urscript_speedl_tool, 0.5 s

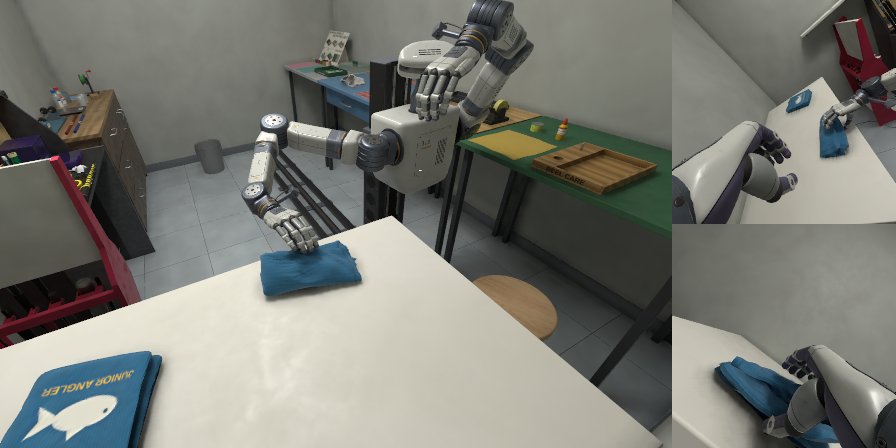R -97 512 615, 45 68 -58, 43 -73 -53, 77, tips 15 0 125, 21 93 126, 4 92 125, -13 93 122, -29 91 109. L 193 218 699, -18 97 -18, 74 25 63, 22, tips 15 -28 124, 21 -66 125, 4 -65 125, -13 -67 121, -28 -68 109. Base. Camera 1362, -3 58 81, 100 5 0

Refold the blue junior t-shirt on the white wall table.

speedl(in_tool([0.004, -0.003, -0.011, 0.18, -0.01, 0.01]), a=5) # right
rq_move(46) # right
set_thumb([0.000, 0.000, 0.000]) # right
set_index([0.000, 0.000, 0.000]) # right
set_middle([0.000, 0.000, 0.000]) # right
set_ring([0.000, 0.000, 0.000]) # right
set_little([0.002, 0.001, -0.001]) # right
speedl(in_tool([0.000, 0.000, 0.000, 0.00, 0.00, 0.00]), a=5) # left
rq_move(194) # left
set_thumb([0.000, 0.000, 0.000]) # left
set_index([0.000, 0.000, 0.000]) # left
set_middle([0.000, 0.000, 0.000]) # left
set_ring([0.000, 0.000, 0.000]) # left
set_little([0.000, 0.000, 0.000]) # left
set_base([0.000, 0.000, 0.000])
